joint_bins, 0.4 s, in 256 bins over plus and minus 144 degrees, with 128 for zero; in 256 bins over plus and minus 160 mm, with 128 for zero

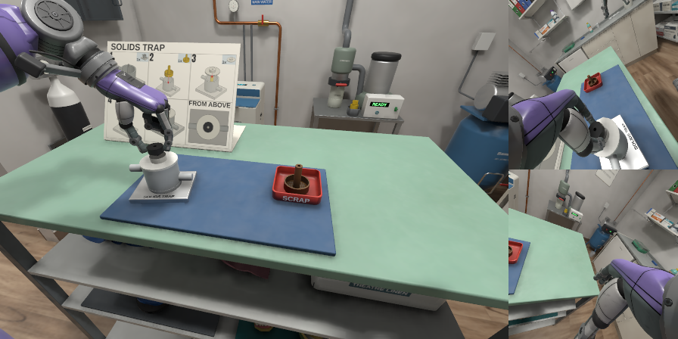R joints 162 49 -77 131 -81 115 -76, 389 -161 216, 0 0 -100, 91 -42 0, 96, tips 15 -12 123, 21 106 124, 4 106 125, -13 107 122. L joints -2 107 46 88 133 -74 -54, 496 364 116, 0 0 -100, -47 88 0, 16, tips 18 -26 124, 15 -68 126, 6 -45 62, -10 -43 56. Torso joints 285. Head 22 34. Camera 205 33 325, 77 31 -56, 38 -93 0

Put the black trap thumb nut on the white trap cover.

128 128 128 128 128 128 128 255 128 128 128 128 128 128 128 128 128 128 128 128 141 121 122 146 98 134 181 59 128 131 128 128 124 127 128 128 128 128 128 128 128 128 128
